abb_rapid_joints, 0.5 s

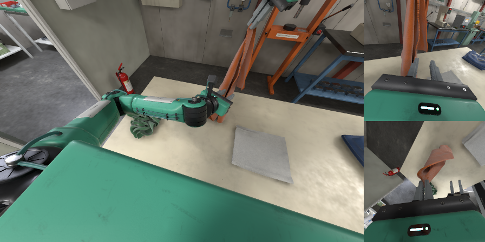R joints 113 25 -85 77 106 -85 96, 679 -58 1348, 25 31 -92, -60 -70 -39, 4. L joints 61 26 -76 130 0 -75 68, 544 -45 1144, 85 -47 -25, -48 -88 1, 30. Torso joints 710. Base. Head 17 54. Camera 126 21 1491, 55 17 -82, 30 -95 0
T_ROB_R: MoveAbsJ [113.0,24.9,-84.7,77.1,105.8,-85.5,96.4], vmax, fine, tool0;
T_ROB_R: g_MoveTo 3.7;
T_ROB_L: MoveAbsJ [61.1,26.1,-75.8,130.5,0.2,-74.8,68.4], vmax, fine, tool0;
T_ROB_L: g_MoveTo 30.3;
Set_torso [710.1];
Set_base [0.0,0.0,0.0];
Set_head [17.3,54.5];

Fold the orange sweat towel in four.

T_ROB_R: MoveAbsJ [113.1,24.9,-84.7,77.2,105.8,-85.4,96.5], vmax, fine, tool0;
T_ROB_R: g_MoveTo 0.0;
T_ROB_L: MoveAbsJ [61.5,14.4,-76.9,121.8,-4.5,-88.4,70.9], vmax, fine, tool0;
